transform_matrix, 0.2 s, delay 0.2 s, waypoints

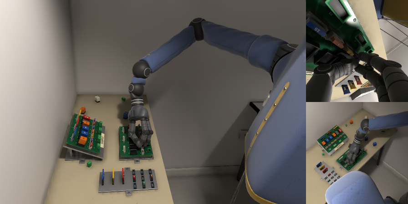R 608 -94 49, -34 56 -76, -87 11 48, 0, tips 0 -7 175, 15 11 178, -15 4 176. Base. Camera 312 745 748, 25 -84 -47, -94 -32 7
matrix: -0.345 -0.873 -0.344 0.608 -0.824 0.106 0.557 -0.094 -0.450 0.475 -0.756 0.049; gripper: 0.000; thumb: 0.000 -0.007 0.175; index: 0.015 0.011 0.178; middle: -0.015 0.004 0.176
base: 0.000 0.000 0.000

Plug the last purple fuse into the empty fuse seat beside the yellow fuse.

matrix: -0.340 -0.876 -0.341 0.606 -0.823 0.102 0.558 -0.095 -0.455 0.471 -0.756 0.058; thumb: 0.000 -0.011 0.175; index: 0.015 0.015 0.178; middle: -0.015 0.009 0.176
base: 0.000 0.000 0.001
